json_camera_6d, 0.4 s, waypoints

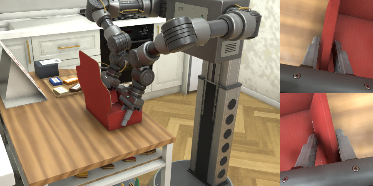R -181 28 1455, -43 89 15, -50 -38 78, 34. L -73 116 1292, -41 90 16, -50 -36 79, 24. Base. Camera 657, 1 -91 -41
{"right": {"position": [-0.181, 0.028, 1.455], "rotation": [-0.751, -0.262, -0.606, -0.498, -0.377, 0.781], "gripper": 0.034}, "left": {"position": [-0.073, 0.116, 1.292], "rotation": [-0.766, -0.245, -0.595, -0.497, -0.362, 0.789], "gripper": 0.024}, "base": [0.000, 0.000, 0.000]}

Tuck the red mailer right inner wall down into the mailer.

{"right": {"position": [-0.188, 0.030, 1.466], "rotation": [-0.755, -0.266, -0.599, -0.493, -0.371, 0.787], "gripper": 0.000}, "left": {"position": [-0.075, 0.121, 1.293], "rotation": [-0.755, -0.265, -0.599, -0.500, -0.359, 0.788], "gripper": 0.024}, "base": [0.000, 0.000, 0.000]}
